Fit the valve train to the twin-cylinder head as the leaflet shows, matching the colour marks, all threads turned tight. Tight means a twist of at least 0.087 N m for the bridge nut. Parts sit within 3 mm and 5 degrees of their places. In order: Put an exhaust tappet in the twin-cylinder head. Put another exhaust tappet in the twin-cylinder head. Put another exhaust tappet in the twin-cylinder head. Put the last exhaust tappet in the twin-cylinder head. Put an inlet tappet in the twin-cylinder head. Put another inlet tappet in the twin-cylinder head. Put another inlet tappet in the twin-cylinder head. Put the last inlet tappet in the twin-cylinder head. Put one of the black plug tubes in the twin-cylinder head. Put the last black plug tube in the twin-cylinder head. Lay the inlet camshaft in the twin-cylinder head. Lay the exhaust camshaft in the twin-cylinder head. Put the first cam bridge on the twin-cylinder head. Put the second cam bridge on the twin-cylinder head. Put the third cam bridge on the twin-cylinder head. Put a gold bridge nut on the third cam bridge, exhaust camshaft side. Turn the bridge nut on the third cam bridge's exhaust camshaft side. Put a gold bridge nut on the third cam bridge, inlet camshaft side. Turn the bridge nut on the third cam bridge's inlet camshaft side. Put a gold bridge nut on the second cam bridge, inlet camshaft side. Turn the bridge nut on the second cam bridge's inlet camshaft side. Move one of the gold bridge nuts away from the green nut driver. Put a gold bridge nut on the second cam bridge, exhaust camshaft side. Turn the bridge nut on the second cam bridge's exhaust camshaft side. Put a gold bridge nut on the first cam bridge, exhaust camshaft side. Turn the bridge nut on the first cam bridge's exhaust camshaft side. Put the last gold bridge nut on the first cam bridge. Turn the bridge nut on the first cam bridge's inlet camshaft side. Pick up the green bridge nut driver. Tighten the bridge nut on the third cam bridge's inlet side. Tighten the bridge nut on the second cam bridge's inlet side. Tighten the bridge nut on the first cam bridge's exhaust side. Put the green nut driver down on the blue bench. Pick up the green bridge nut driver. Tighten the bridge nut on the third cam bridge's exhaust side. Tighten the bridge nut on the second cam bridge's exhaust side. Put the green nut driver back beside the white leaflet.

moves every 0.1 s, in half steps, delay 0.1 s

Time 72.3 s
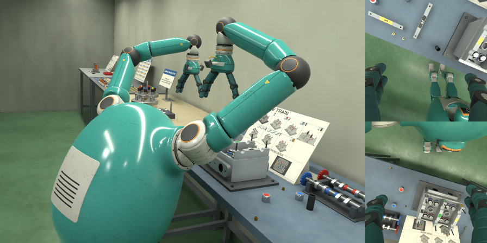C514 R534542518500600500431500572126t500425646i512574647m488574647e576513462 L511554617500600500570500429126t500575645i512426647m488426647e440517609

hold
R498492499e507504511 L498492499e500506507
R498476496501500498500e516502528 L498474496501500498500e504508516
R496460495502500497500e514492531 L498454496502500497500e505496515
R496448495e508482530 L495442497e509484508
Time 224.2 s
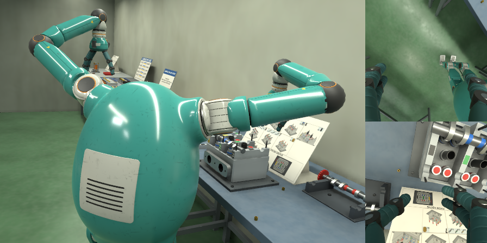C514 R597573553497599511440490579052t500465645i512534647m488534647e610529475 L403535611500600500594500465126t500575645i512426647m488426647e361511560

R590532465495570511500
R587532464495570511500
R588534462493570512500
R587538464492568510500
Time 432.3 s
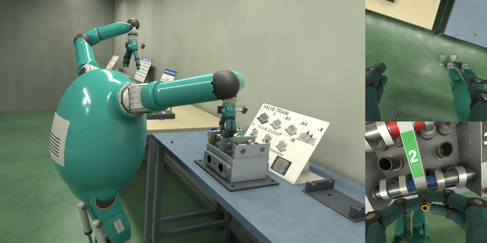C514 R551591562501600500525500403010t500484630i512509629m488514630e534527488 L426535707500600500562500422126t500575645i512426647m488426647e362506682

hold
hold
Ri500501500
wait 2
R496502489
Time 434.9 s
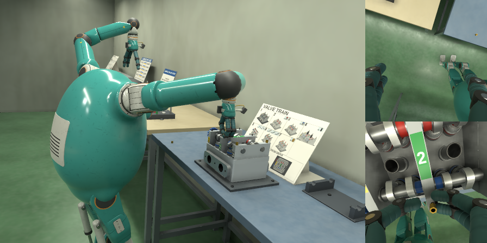C514 R550591565500600500524500403017t500484630i512515630m488521632e536527492 L426535707500600500562500422126t500575645i512426647m488426647e362506682

R473500488m500492497
R482500472m500494498
R489500462m500498500
R506498472m500501501
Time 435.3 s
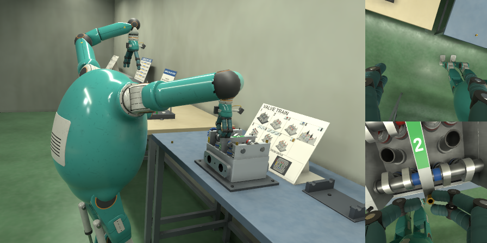C514 R546592562500600500525500403014t500484629i512516631m488513630e534527489 L427535708500600500562500422126t500575645i512426647m488426647e362506682

R528500486
R535502505
R536502518t500502499
R517500525t500504498
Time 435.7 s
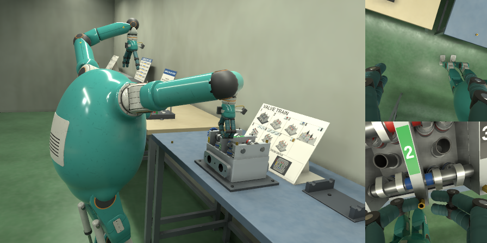C514 R551591561500600500525500403016t500482630i512515630m488515631e533527487 L426535708500600500562500422126t500575645i512426647m488426647e362506682

R496498529
R479498526t500501500
R468500516t500499500m500498499
R466502502t500499500m500494497
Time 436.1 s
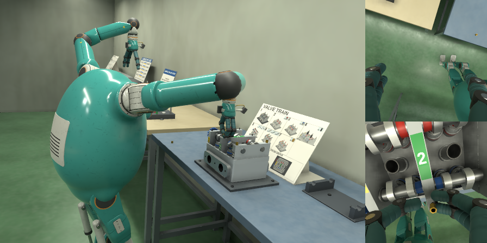C514 R550591566500600500524500403017t500485629i512515630m488522633e536528492 L426535707500600500562500422126t500575645i512426647m488426647e362506682

R471502487m500491496
R482500472m500494497
R489500462m500498499
R502500468i500502501m500501501
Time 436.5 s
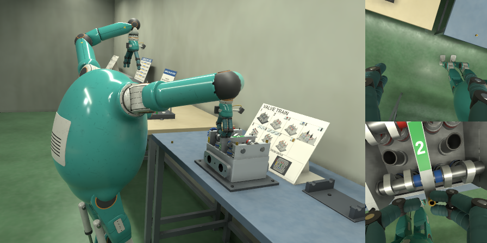C514 R547592563500600500525500403013t500484629i512514630m488513629e535527489 L427535708500600500562500422126t500575645i512426647m488426647e362506682

R523498484
R533502504e505496509
R536504518t500503499
R519502526t500505499
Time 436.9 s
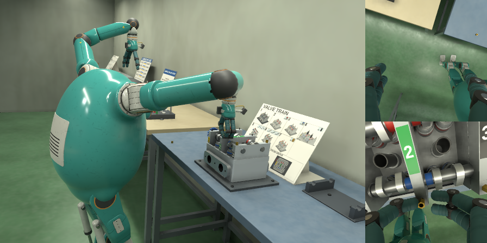C514 R551591561500600500525500403017t500481630i512515631m488515630e533527487 L426535708500600500562500422126t500575645i512426647m488426647e362506682

R496498529t500502500
R478496523
R468500516
R466502502m500494498
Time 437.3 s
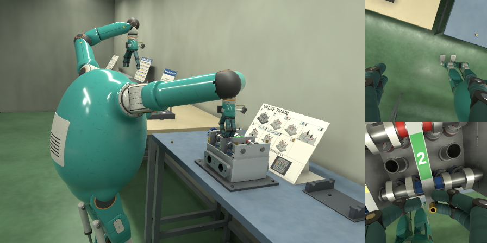C514 R550591565500600500524500403017t500484630i512515631m488521633e536527492 L426535707500600500562500422126t500575645i512426647m488426647e362506682

R471500487m500492497
R482500472i500499499m500494497
R490502465m500498499
R511500472i500497498m500501500
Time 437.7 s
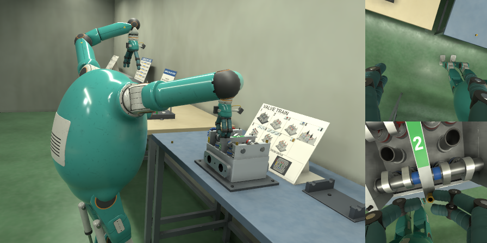C514 R546591562500600500525500403014t500484630i512517631m488513630e534526488 L426535708500600500562500422126t500575645i512426647m488426647e362506683

R528500486i500499500m500502501
R533502504
R532502517
R517500525t500504498
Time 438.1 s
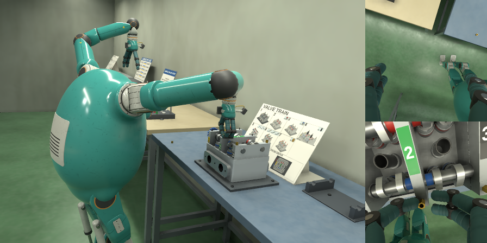C514 R551591561500600500525500403016t500482631i512515631m488515630e533527487 L426535708500600500562500422126t500575645i512426647m488426647e362506682

R498500530t500501499
R479500526
R468500516
R466500502m500493498
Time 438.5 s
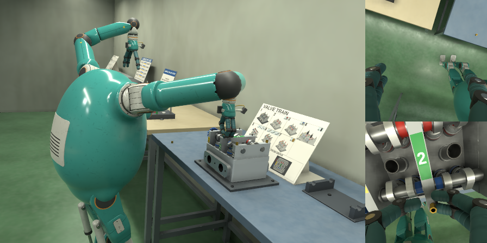C514 R550591565500600500524500403017t500484629i512515631m488522632e536527492 L426535707500600500562500422126t500575645i512426647m488426647e362506682

R471500487m500491497
R482500472m500494498
R489500462m500498499
R503498469m500501500
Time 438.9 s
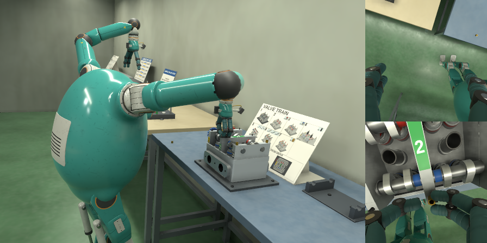C514 R547592563500600500525500403013t500484629i512515631m488513630e534527489 L427535708500600500562500422126t500575645i512426647m488426647e362506683

R524500485
R533504504m500502501
R536502518
R519500526t500504499e514494526
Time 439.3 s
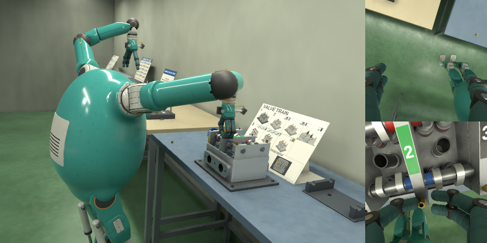C514 R551591561500600500525500403016t500482630i512515631m488515630e533527487 L426535708500600500562500422126t500575645i512426647m488426647e362506682

R498498530e514494528
R478498523
R467502514
R466500502t500499500m500494498
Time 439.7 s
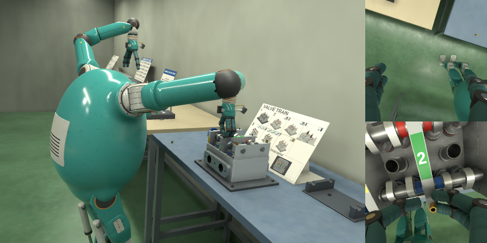C514 R550591565500600500524500403017t500485630i512515631m488521633e536527492 L426535707500600500562500422126t500575645i512426647m488426647e362506682

R471500487m500492497
R482502472m500494497
R489502462m500497498
R501500465m500501500
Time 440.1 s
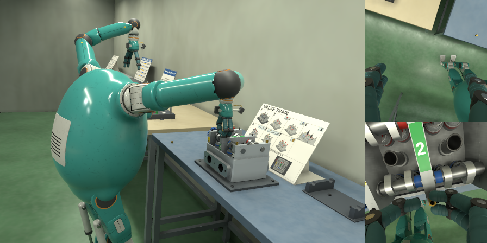C514 R548591563501600501525501403012t500484630i512512630m488513630e534526489 L427535708500600500562500422126t500575645i512426647m488426647e362506682

R514498478i500503501
R519500491i500501500m500502501
Rt500504498
hold
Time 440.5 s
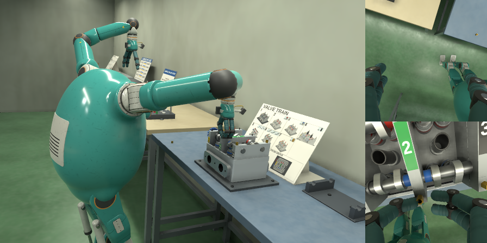C514 R549591560500600500525500403018t500480631i512515631m488515630e532526486 L426535708500600500562500422126t500575645i512426647m488426647e362506682

Rt500506497
Rt500507497
R508502497t500508496
R517502506t500509496
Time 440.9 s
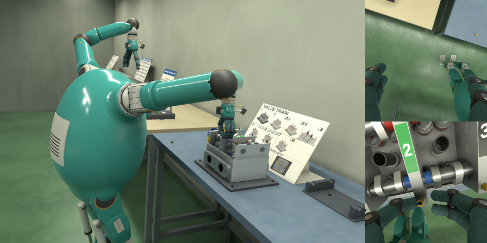C514 R549591560500600500525500403018t500480631i512515631m488515630e533527486 L426535708500600500562500422126t500575645i512426647m488426647e362506682

R521502516t500509496
R513500525
R495500531t500502499
R478500525t500497501
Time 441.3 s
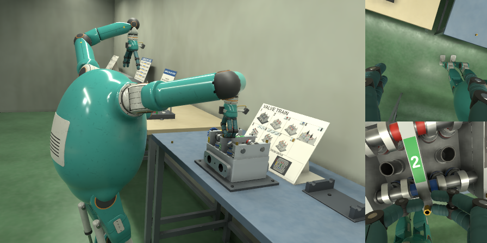C514 R552591564500600500524500403010t500488627i512515631m488516631e535527490 L426535707500600500562500422126t500575645i512426647m488426647e362506682

R466500513t500496502
R464500497t500496502m500493498
R475500482m500492497
R483502470m500495499
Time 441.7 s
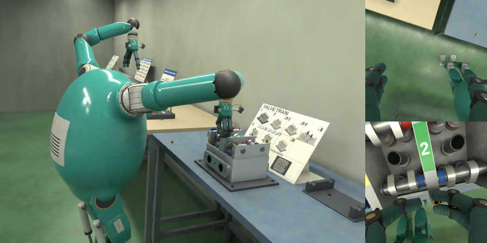C514 R548591565501600501524500403014t500485629i512515631m488516631e536527491 L426535708500600500562500422126t500575645i512426647m488426647e362506682

R491500463m500499500
R502500466
R519498482i500503501
R531500505
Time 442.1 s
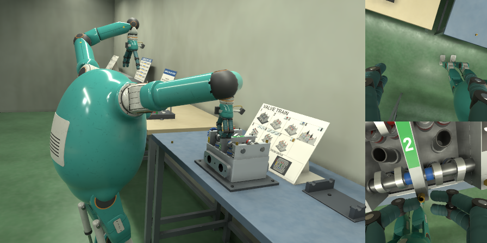C514 R548591560500600501525501403016t500481631i512514630m488514630e533527486 L425535707501600500562500422126t500575645i512426647m488426647e362506682

R533502519t500504498m500501500
R516502527t500505498
R495500531t500502499
R476498524e507494514
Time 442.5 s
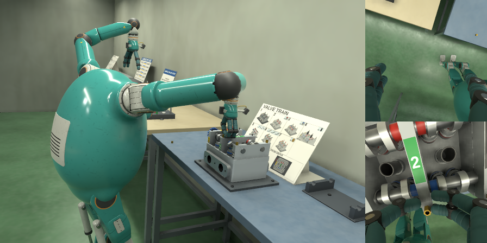C514 R552592564500600500524500403014t500484629i512515630m488516631e535528490 L426535707500600500562500422126t500575645i512426647m488426647e362506682

R466498513t500499500e500492504
R466500498m500493498e493496490
R475502482m500492497e487494481
R484502468i500499500m500495498e482496472
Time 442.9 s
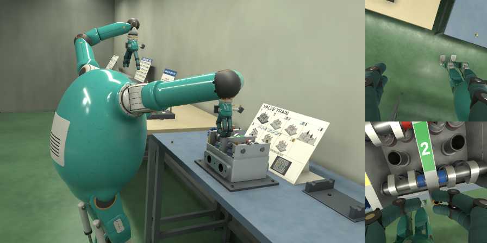C514 R547591566501600501525500403015t500484629i512515631m488516631e536527491 L426535708500600500562500422126t500575645i512426647m488426647e362506682

R491500463m500499499
R502500468m500501500
R520498485i500503501m500502501
R532502506i500501500
